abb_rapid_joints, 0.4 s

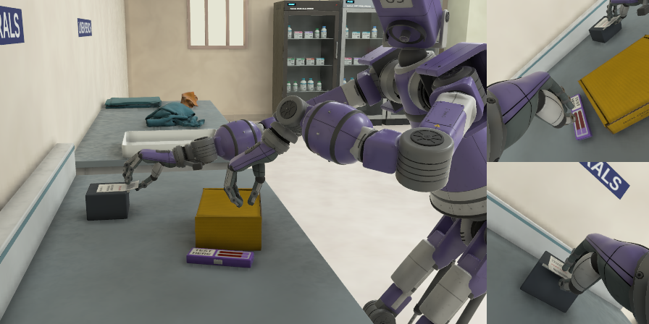R joints 88 22 -64 45 -18 -19 83, 812 -199 889, 64 0 -77, 77 0 64, 18, tips 16 28 124, 21 59 126, 4 63 125, -13 56 121. L joints 88 52 -61 114 48 -75 47, 547 171 942, 2 -1 -100, -99 17 -2, 9, tips 15 -35 125, 21 -59 125, 4 -59 125, -12 -60 122. Torso joints 413. Base. Camera 729 1326 1311, -15 -96 -24, -99 15 0
T_ROB_R: MoveAbsJ [87.6,22.0,-64.1,45.5,-17.8,-19.3,82.6], vmax, fine, tool0;
T_ROB_R: g_MoveTo 17.6;
T_ROB_R: Set_thumb [15.6,28.2,123.9];
T_ROB_R: Set_index [20.6,59.1,125.6];
T_ROB_R: Set_middle [4.4,62.6,125.1];
T_ROB_R: Set_ring [-12.8,55.6,121.4];
T_ROB_L: MoveAbsJ [88.0,52.1,-60.7,114.1,48.0,-74.8,47.4], vmax, fine, tool0;
T_ROB_L: g_MoveTo 9.2;
T_ROB_L: Set_thumb [14.6,-34.7,124.6];
T_ROB_L: Set_index [20.9,-58.7,125.3];
T_ROB_L: Set_middle [3.8,-59.0,125.2];
T_ROB_L: Set_ring [-12.4,-59.8,121.8];
Set_torso [412.8];
Set_base [0.0,0.0,0.0];

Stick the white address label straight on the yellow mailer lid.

T_ROB_R: MoveAbsJ [87.9,22.7,-64.6,46.7,-16.3,-19.9,81.9], vmax, fine, tool0;
T_ROB_R: g_MoveTo 4.7;
T_ROB_R: Set_thumb [14.9,34.2,123.9];
T_ROB_R: Set_index [20.6,51.0,124.7];
T_ROB_R: Set_middle [4.4,55.1,125.1];
T_ROB_R: Set_ring [-12.8,51.4,121.9];
T_ROB_L: g_MoveTo 9.4;
T_ROB_L: Set_thumb [14.7,-34.4,124.7];
T_ROB_L: Set_index [21.0,-58.9,125.7];
T_ROB_L: Set_middle [3.8,-59.2,125.3];
T_ROB_L: Set_ring [-12.5,-59.7,121.8];
